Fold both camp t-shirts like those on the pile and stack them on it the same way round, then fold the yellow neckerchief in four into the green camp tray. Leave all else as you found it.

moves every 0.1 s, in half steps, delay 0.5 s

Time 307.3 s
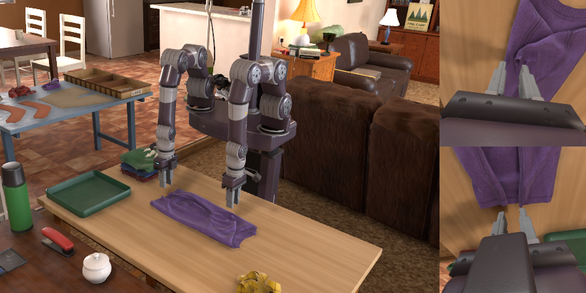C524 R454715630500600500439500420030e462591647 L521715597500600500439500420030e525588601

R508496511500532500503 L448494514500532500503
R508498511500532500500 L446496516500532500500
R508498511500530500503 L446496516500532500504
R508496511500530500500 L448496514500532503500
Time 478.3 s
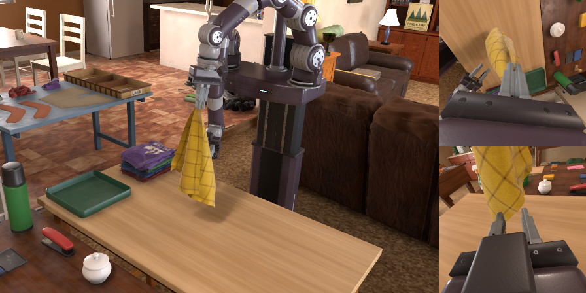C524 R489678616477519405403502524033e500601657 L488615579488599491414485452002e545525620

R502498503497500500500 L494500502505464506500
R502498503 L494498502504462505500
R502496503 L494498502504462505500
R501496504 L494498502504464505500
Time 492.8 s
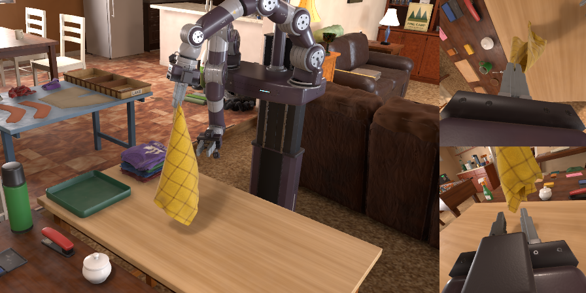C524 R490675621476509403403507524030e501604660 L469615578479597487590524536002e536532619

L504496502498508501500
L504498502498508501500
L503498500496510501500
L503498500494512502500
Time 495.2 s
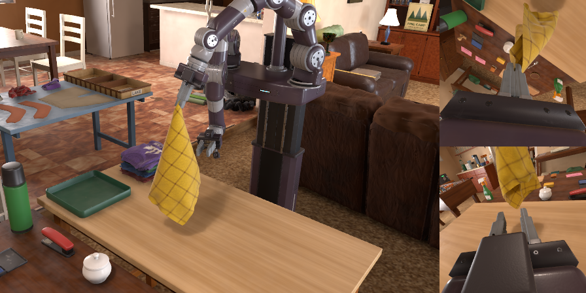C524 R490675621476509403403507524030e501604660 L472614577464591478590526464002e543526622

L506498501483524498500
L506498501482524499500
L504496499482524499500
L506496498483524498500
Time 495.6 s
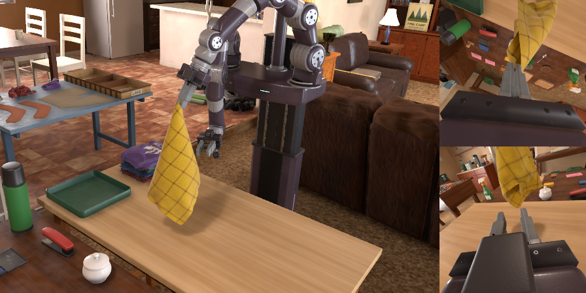C524 R490675621476509403403507524030e501604660 L473614577460588475581521446002e545525623

L506496498482524499500
L506498501480524497500
L506498501482522496500
L504498502489514498500
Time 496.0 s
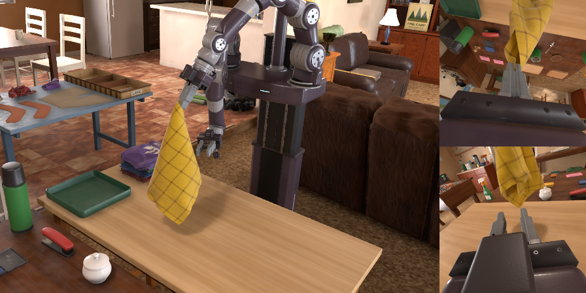C524 R490675621476509403403507524030e501604660 L474614576455585471568511428002e547524624

hold
L501498502
hold
hold
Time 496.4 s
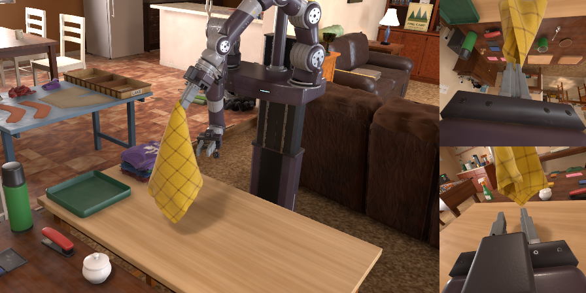C524 R490675621476509403403507524030e501604660 L474614576452582469556501417002e548524624

L504498502494506499500
L506498501486516498500
L506496501482522496500
L506496501479524496500
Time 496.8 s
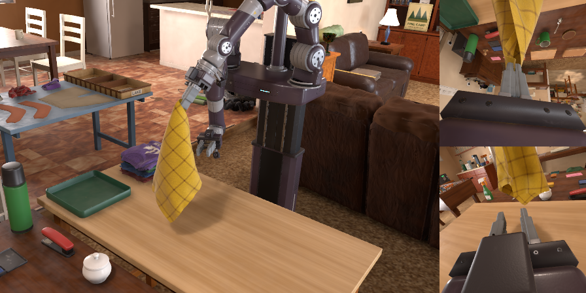C524 R490675621476509403403507524030e501604660 L475613575451581468550496414002e549524624

L504498499479522496500
L504498499479522496500
L504496499479522496500
L506498501479522496500e502496499
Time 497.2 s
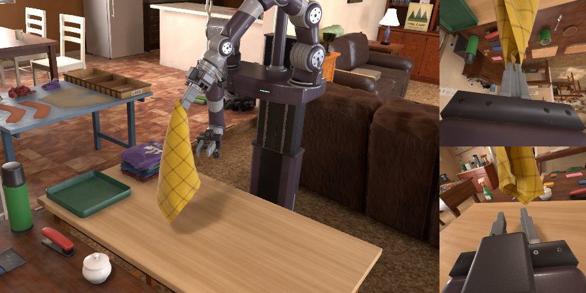C524 R490675621476509403403507524030e501604660 L475613575450580467545491411002e549524625

L506498501479520496500
L504496499479520496500
L506496501479518496500
L506498501479518496500
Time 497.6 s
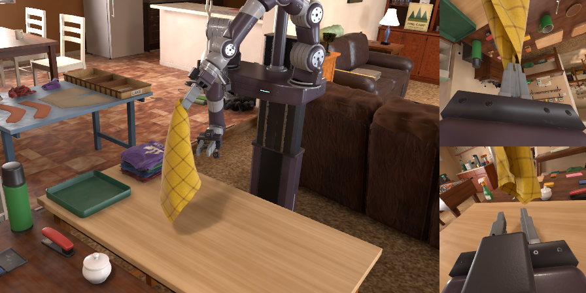C524 R490675621476509403403507524030e501604660 L476613575446576463526474407002e551523625

L506498501481518494500
L504496499481518494500
L504498499479518496500
L504498499479516496500
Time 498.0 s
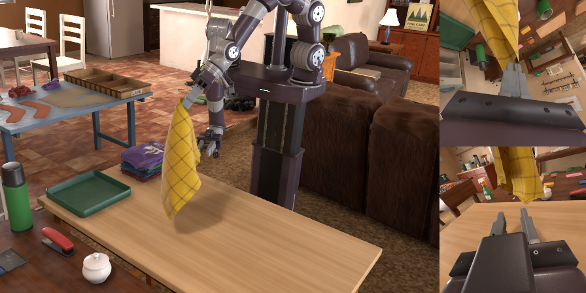C524 R490675621476509403403507524030e501604660 L476613574443572461512461409002e552524625

L506498501479516496500
L506496501481516494500
L506498501481514494500
L504498499482512496500
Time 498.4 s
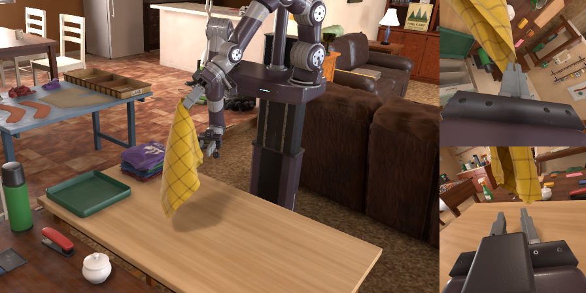C524 R490675621476509403403507524030e501604660 L477613574440569459498447415002e553524626

L503498500484512495500
L503498500484512495500
L503496500484512495500
L506496501484512495500
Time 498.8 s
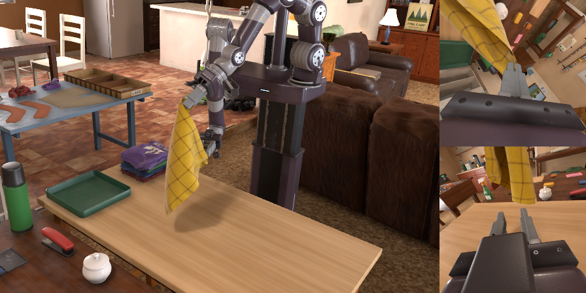C524 R490675621476509403403507524030e501604660 L478613574437564456484434426002e553525626

L506498501485512496500
L504498502485510496500
L503498500485510496500
L503498500486508495500
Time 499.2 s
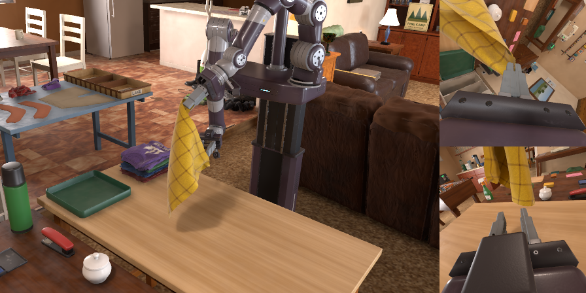C524 R490675621476509403403507524030e501604660 L478613573436561454476427436002e554525626

L503498500488508497500
L502498503490506497500
L502498503490506497500
L503496500490506497500
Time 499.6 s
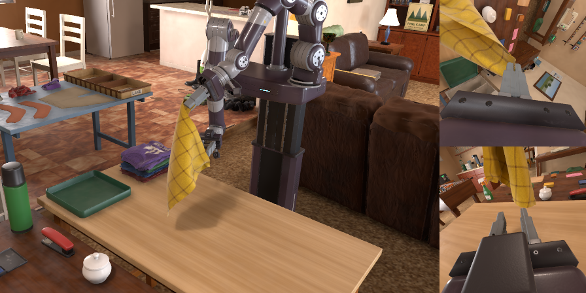C524 R490675621476509403403507524030e501604660 L479612573434558453468421447002e554525626

L503496500493504498500
L501498502493504498500
L501498502494504499500
L501498502494504499500
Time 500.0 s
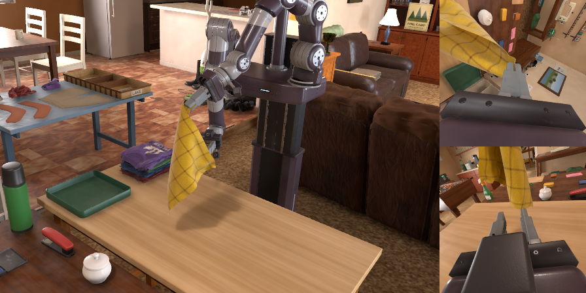C524 R490675621476509403403507524030e501604660 L479612573433556452463418456002e554526626

L504498502494504499500
L504498502494502499500
L501498502496502498500
hold
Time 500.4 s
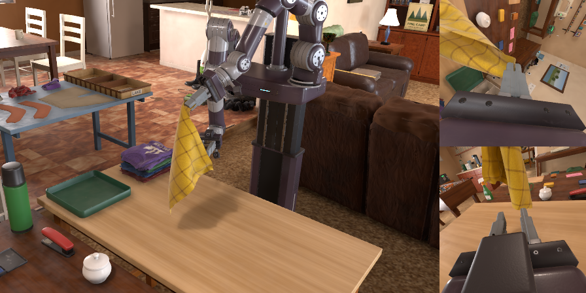C524 R490675621476509403403507524030e501604660 L480612573432555451460416463002e554526626

hold
hold
hold
hold
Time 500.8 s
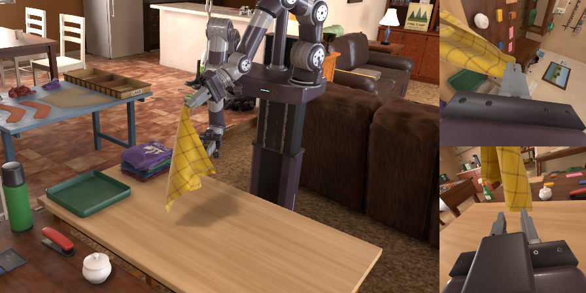C524 R490675621476509403403507524030e501604660 L480612572431553451458415467002e554526626

hold
hold
hold
hold
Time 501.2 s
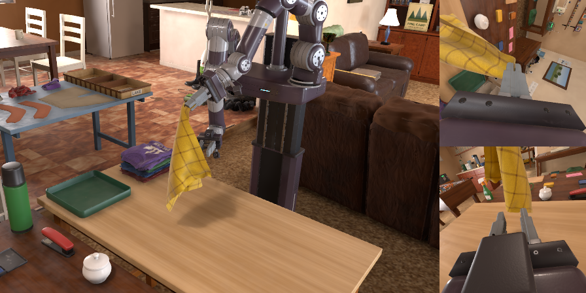C524 R490675621476509403403507524030e501604660 L480612572431553451457415468002e554526626

hold
hold
hold
hold
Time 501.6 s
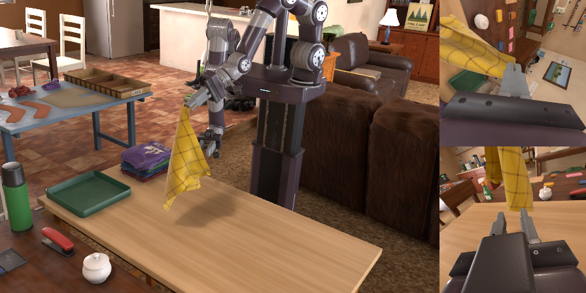C524 R490675621476509403403507524030e501604660 L480612572431553451457415468002e554526626

hold
hold
hold
hold
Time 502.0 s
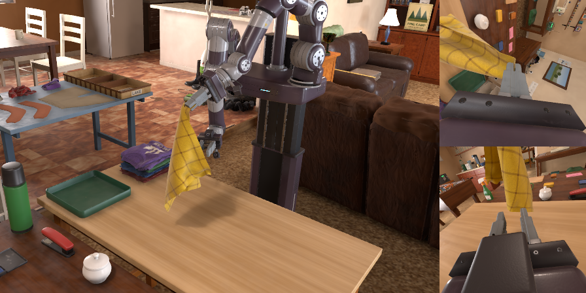C524 R490675621476509403403507524030e501604660 L480612572431553451457415468002e554526626

hold
hold
hold
hold
